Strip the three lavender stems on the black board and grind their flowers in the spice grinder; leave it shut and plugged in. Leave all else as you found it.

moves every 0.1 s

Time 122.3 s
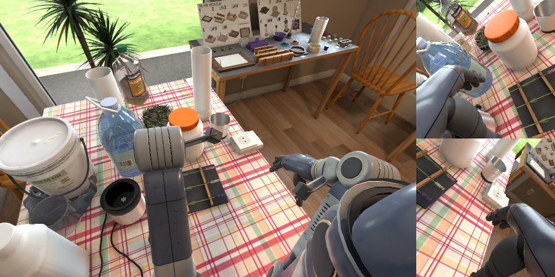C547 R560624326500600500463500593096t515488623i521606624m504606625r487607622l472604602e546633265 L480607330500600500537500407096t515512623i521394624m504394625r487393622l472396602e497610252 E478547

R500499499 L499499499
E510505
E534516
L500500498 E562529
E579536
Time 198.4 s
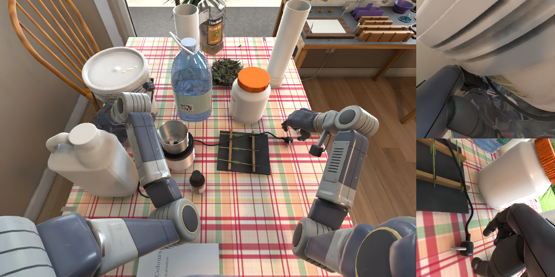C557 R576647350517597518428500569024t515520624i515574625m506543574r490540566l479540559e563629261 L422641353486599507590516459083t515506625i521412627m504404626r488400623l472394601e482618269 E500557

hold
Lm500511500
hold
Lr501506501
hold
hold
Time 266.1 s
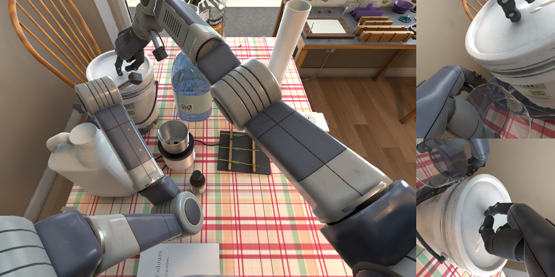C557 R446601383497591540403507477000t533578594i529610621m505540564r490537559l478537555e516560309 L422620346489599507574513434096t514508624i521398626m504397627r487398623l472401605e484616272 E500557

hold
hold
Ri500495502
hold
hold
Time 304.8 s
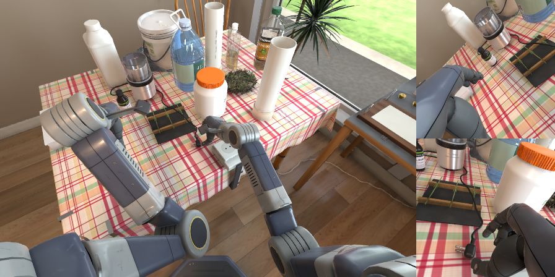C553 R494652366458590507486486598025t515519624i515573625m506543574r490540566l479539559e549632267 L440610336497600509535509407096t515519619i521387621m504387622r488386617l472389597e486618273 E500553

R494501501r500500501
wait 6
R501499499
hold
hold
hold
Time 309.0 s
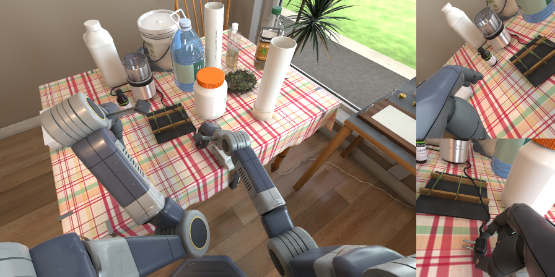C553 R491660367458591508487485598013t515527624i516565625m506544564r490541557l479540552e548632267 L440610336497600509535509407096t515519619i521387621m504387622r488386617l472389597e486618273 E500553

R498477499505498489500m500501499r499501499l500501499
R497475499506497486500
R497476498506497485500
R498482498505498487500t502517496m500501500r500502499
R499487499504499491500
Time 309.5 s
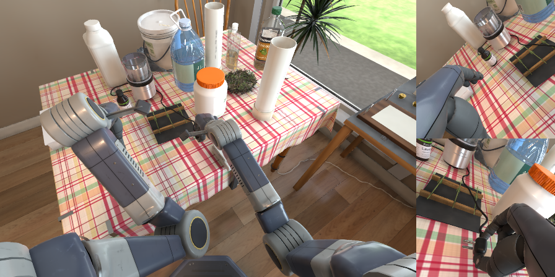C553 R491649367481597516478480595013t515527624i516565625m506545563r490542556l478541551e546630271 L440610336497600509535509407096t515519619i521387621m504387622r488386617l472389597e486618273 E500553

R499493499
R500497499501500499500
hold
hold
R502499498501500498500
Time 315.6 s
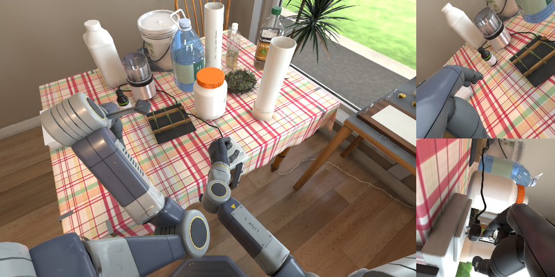C553 R521650353567541562439483577021t515522624i515572626m506543571r490541561l478539556e555636243 L440610336497600509535509407096t515519619i521387621m504387622r488386617l472389597e486618273 E500553

R501512499m500500502r500501503
R500514499r500500502
R500518499i501498500m500500502l500500501
R500521499i502497500r500499501
R500523499r500499501
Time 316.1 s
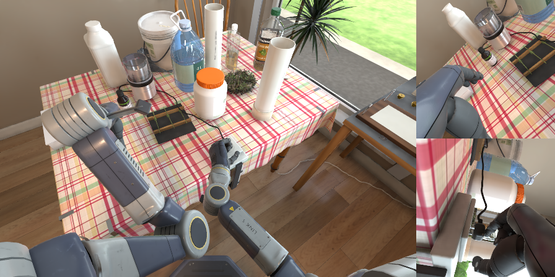C553 R521651354567538563440479577022t515522624i514574626m507543574r490541565l478539559e555635244 L439609337497600509535509407096t515519619i521387621m504387622r488386617l472389597e486617275 E500553

Ri502495499
Ri503494499
hold
Ri503493500
Ri503492500
R499522499i504491500
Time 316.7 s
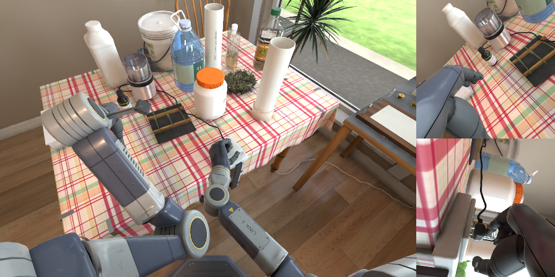C553 R521652354567537564440478577022t515522624i514575625m507543574r490540566l478539559e555635244 L439609337497600509535509407096t515519619i521387621m504387622r488386617l472389597e486617275 E500553

R499523500
R499522500i504491499
R500521499i504492499
R501522499i504492499
Ri504491499
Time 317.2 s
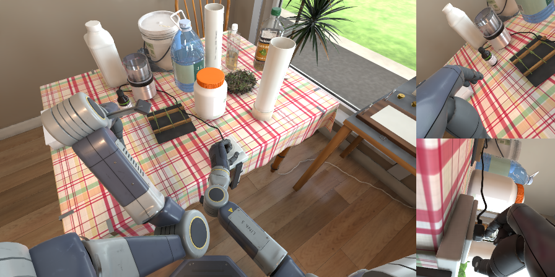C553 R521653354567537564439478576021t515522624i514573625m507543574r490540566l478539559e555635245 L439609337497600509535509407096t515519619i521387621m504387622r488386617l472389597e486617275 E500553

hold
hold
R501516499i505490499
R500509500
R499496501493500500500
R497481503493500502500
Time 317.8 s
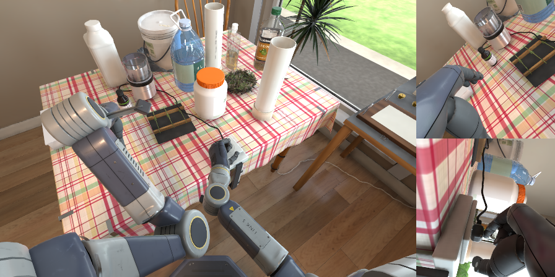C553 R520651354567540562440481577020t515522624i516570625m507543574r490540566l478539559e555635244 L439609337497600509535509407096t515519619i521387621m504387622r488386617l472389597e486617274 E500553

R492469508493499505500
R487463513493499509500i499503500
R482467518492498512500i497507501
R479471522491498515500i497507501
R478473523491498516500
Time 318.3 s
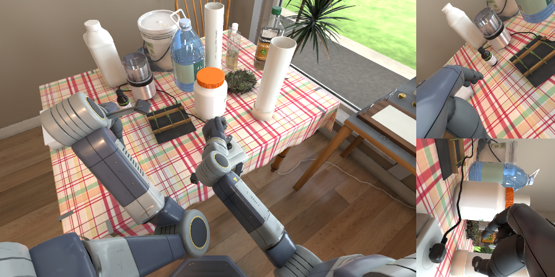C553 R513636362556560557441481579020t515522624i516569625m507543574r490540566l478539559e550634259 L440610337497600509535509407096t515519619i521387621m504387622r488386617l472389597e486617274 E500553

R478473523491498516500i499502500
R479473523491498516500
R479473522491498517500
R479474522490498517500
R480474523490498516500
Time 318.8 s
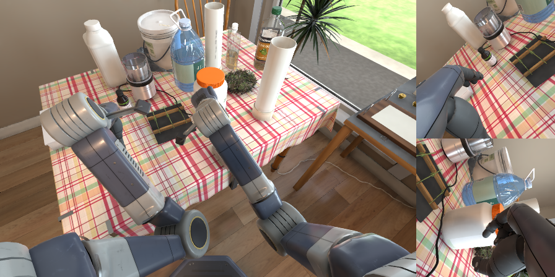C553 R500622374531584545445478580021t515522624i515571625m507543574r490540566l478539559e542625281 L440610336497600509535509407096t515519619i521387621m504387622r488386617l472389597e486618273 E500553

R480474524491498516500
R479474523491498517500
R480474523491498516500
R481475523492498516500
R482477520493498515500
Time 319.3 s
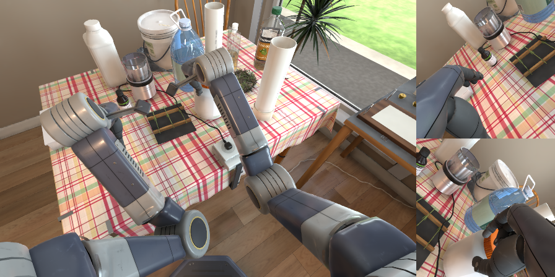C553 R487609387502596529449476583021t515522624i515571625m507543574r490540566l478539559e534609298 L440610336497600509535509407096t515519619i521387621m504387622r488386617l472389597e486618273 E500553

R485481517494499512500
R490487512496499509500
R494492506497499506500
R498496502
hold
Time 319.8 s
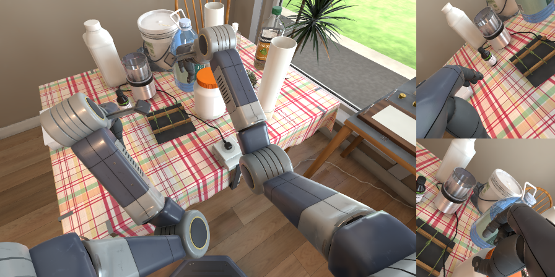C553 R481602393488597520451476584021t515522624i515571625m507543574r490540566l478539559e531601303 L440610336497600509535509407096t515519619i521387621m504387622r488386617l472389597e487618273 E500553

hold
hold
hold
B502500501
B509500506
B518501512
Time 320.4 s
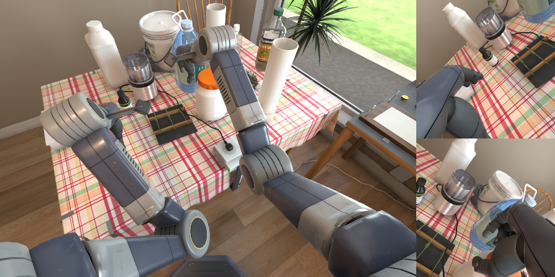C553 R480602394488597521450475583021t515522624i515571625m507543574r490540566l478539559e531601305 L439609337497600509535509407096t515519619i521387621m504387622r488386617l472389597e486618274 E500553

B527501518
B535502523
B541502528
B546503531
B550503534
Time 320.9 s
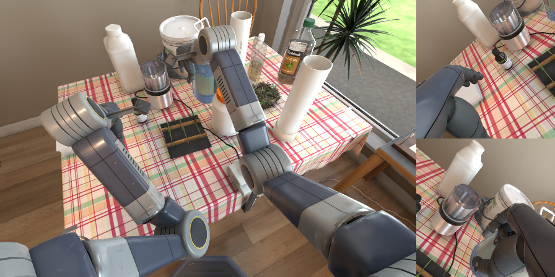C553 R479600392488597521450476583021t515522624i515571625m507543574r490540566l478539559e530598303 L438607335497600509535509407096t515519619i521387621m504387622r488386617l472389597e485615272 E500553

B552503535
B552503535
B550503534
B547503532
B542503528
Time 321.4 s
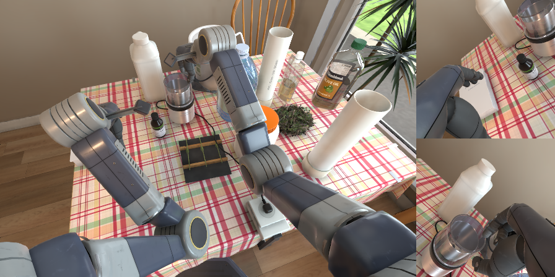C553 R481599394488597521450476583021t515522624i515571625m507543574r490540566l478539559e534597302 L441606336497600509536509407096t515519619i521387621m504387622r488386617l472389597e489614271 E500553

B535502524
B527501519
B519501513
B511500507
hold
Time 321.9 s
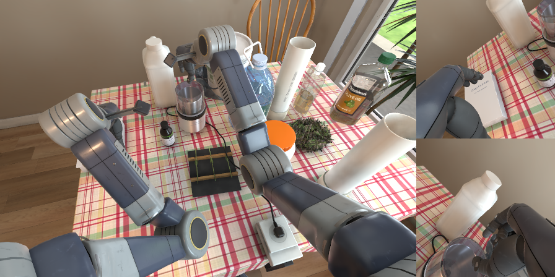C554 R482602392488597521451476584021t515522624i515571625m507543574r490540566l478539559e532600301 L441609335497600509534509407096t515519619i521387621m504387622r488386617l472389597e487617271 E500553

hold
hold
hold
hold
hold
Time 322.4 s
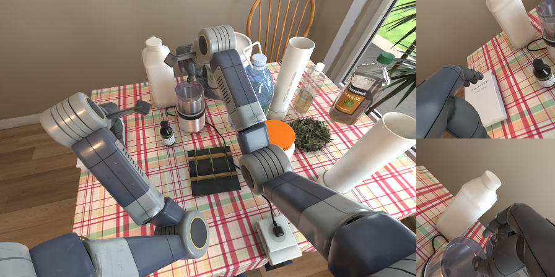C553 R482602392488597521451476584021t515522624i515571625m507543574r490540566l478539559e532600303 L441609336497600509534509406096t515519619i521387621m504387622r488386617l472389597e487617272 E500553

hold
hold
R500503502
R499509507
R498514511
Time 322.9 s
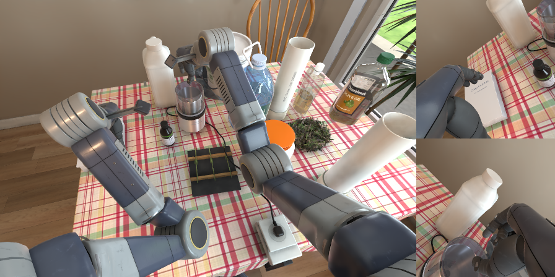C553 R482604395488597521451476584021t515522624i515571625m507543574r490540566l478539559e532600303 L441609336497600509534509407096t515519619i521387621m504387622r488386617l472389597e487617272 E500553

R498517513
R498517511
R498516508
R499514504
R500512500
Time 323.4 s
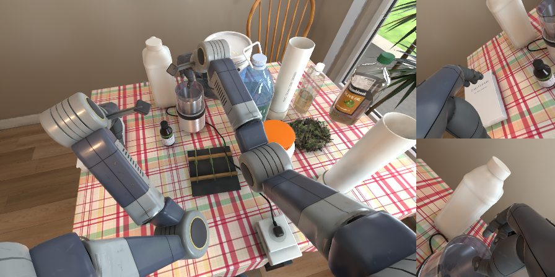C553 R481613400488597521451476584021t515522624i515571625m507543574r490540566l478539559e532599303 L441609336497600509534509407096t515519619i521387621m504387622r488386617l472389597e487617272 E500553

R501511498
R501511498
R500510499
Rt501498501
hold
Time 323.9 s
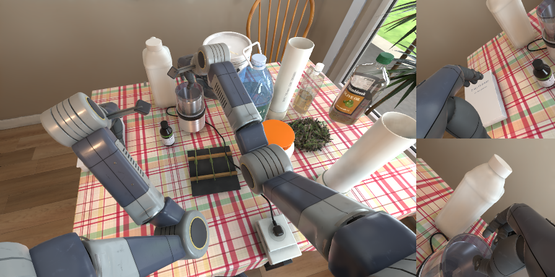C553 R481614401488597521451475583019t515524624i515571625m507543574r490540566l478539559e533599304 L442608337497600509535509407096t515519619i521387621m504387622r488386617l472389597e488616274 E500553

hold
Rt501497501
hold
hold
hold
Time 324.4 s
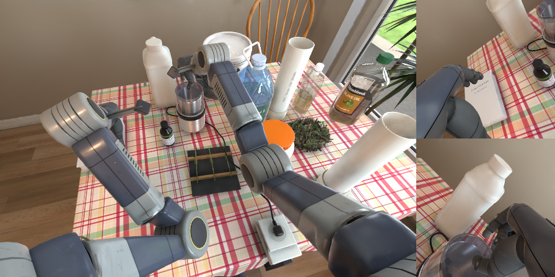C553 R481613401488597521451476583019t515523624i515571625m507543574r490540566l478539559e533598304 L442608337497600509535509407096t515519619i521387621m504387622r488386617l472389597e488616274 E500553

hold
Rt501496501
hold
hold
hold
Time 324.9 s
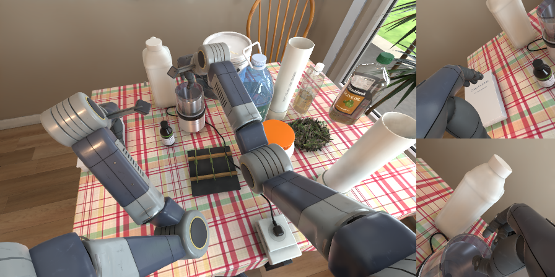C553 R481613401488597521451476583019t515523624i515571625m507543574r490540566l478539559e533598304 L442608337497600509535509407096t515519619i521387621m504387622r488386617l472389597e488616274 E500553

Rt501496501
hold
hold
Rt501495501
hold
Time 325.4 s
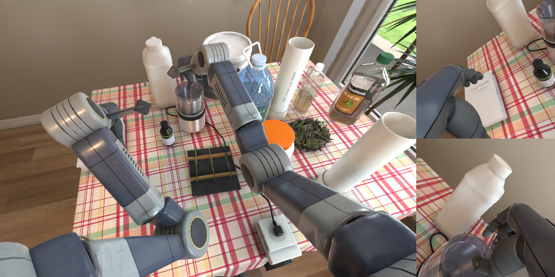C553 R481613401488597521451475583020t515523624i515571625m507543574r490540566l478539559e533598304 L442608336497600509535509407096t515519619i521387621m504387622r488386617l472389597e488616274 E500553

hold
hold
hold
Rt501495501
hold
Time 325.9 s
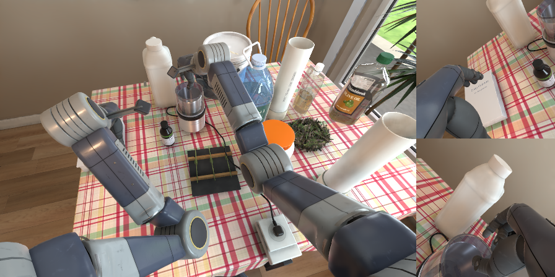C553 R481613401488597521451475583020t515523624i515571625m507543574r490540566l478539559e533598304 L442608336497600509535509407096t515519619i521387621m504387622r488386617l472389597e488616274 E500553

hold
Rt501494501
hold
hold
hold
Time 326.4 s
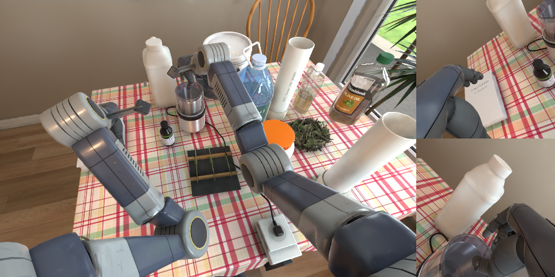C553 R481613401488597521451475583020t515523624i515571625m507543574r490540566l478539559e533598304 L442608336497600509535509407096t515519619i521387621m504387622r488386617l472389597e488616274 E500553

hold
hold
hold
hold
hold
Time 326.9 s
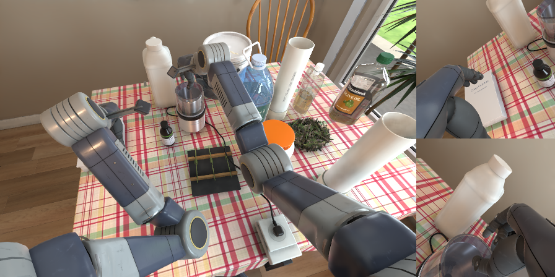C553 R481613401488597521451475583020t515523624i515571625m507543574r490540566l478539559e533598304 L442608336497600509535509407096t515519619i521387621m504387622r488386617l472389597e488616274 E500553

hold
hold
hold
hold
Rt502493500
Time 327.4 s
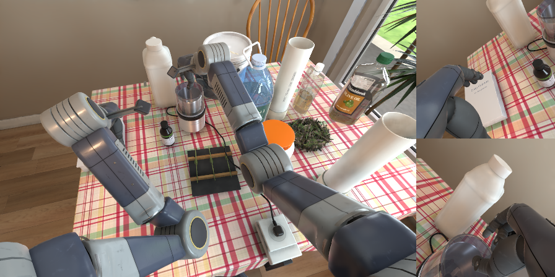C553 R481613401488597521451475583020t515523624i515571625m507543574r490540566l478539559e533598304 L442608336497600509535509407096t515519619i521387621m504387622r488386617l472389597e488616274 E500553

hold
hold
hold
hold
Rt501494502
